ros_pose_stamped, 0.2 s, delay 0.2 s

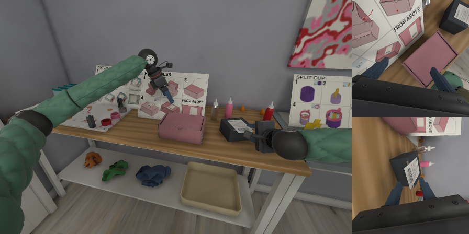R 731 -158 98, 88 25 -41, 38 16 91, 45. L 842 239 180, 24 -36 -90, -83 -55 0, 110. Base. Camera 150 23 448, 86 22 -47, 24 -97 0
right_pose: {position: {x: 0.7314, y: -0.1581, z: 0.0978}, orientation: {x: 0.487, y: 0.684, z: 0.426, w: 0.337}}
right_gripper: {position: 0.0451}
left_pose: {position: {x: 0.8422, y: 0.2390, z: 0.1796}, orientation: {x: 0.860, y: -0.461, z: 0.193, w: 0.105}}
left_gripper: {position: 0.1096}
base: {forward: 0.0000, left: 0.0000, turn_left: 0.000}

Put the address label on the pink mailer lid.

right_pose: {position: {x: 0.7589, y: -0.1504, z: 0.0881}, orientation: {x: 0.486, y: 0.684, z: 0.427, w: 0.337}}
left_pose: {position: {x: 0.8424, y: 0.2390, z: 0.1794}, orientation: {x: 0.860, y: -0.461, z: 0.193, w: 0.105}}
left_gripper: {position: 0.1100}
